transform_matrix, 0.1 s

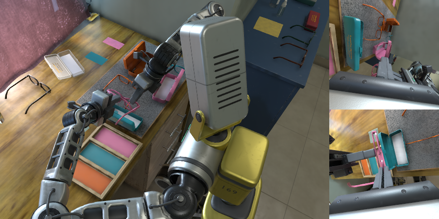R 338 -80 180, 33 37 -87, -8 -90 -42, 3. L 395 -56 176, -8 -90 -42, -4 -42 91, 0. Base. Camera 33 500 961, 19 -59 -78, -90 -42 10
right matrix: 0.941 -0.084 0.327 0.338 -0.210 -0.905 0.371 -0.080 0.265 -0.418 -0.869 0.180; gripper: 0.003
left matrix: 0.996 -0.038 -0.081 0.395 -0.090 -0.421 -0.903 -0.056 0.001 0.906 -0.423 0.176; gripper: 0.000
base: 0.000 0.000 0.000

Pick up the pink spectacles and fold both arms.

right matrix: 0.941 -0.080 0.328 0.338 -0.207 -0.904 0.375 -0.079 0.267 -0.421 -0.867 0.180; gripper: 0.000
left matrix: 0.996 -0.037 -0.084 0.394 -0.092 -0.419 -0.903 -0.054 -0.001 0.907 -0.421 0.179
